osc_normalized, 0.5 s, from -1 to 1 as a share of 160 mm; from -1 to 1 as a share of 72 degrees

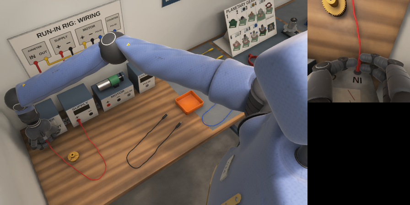R 960 -175 33, 4 -1 -100, 57 83 1, 3, tips 0 -14 158, 15 11 159, -15 13 160. Base. Camera 241 258 1142, 21 -58 -79, -95 -30 -3

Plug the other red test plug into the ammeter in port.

[0.027, -0.005, 0.025, 0.013, 0.024, -0.018, 1.00, 0.000, 0.000, 0.000, 0.000, 0.000, 0.000, 0.000, 0.000, 0.000, 0.000, 0.000, 0.000]
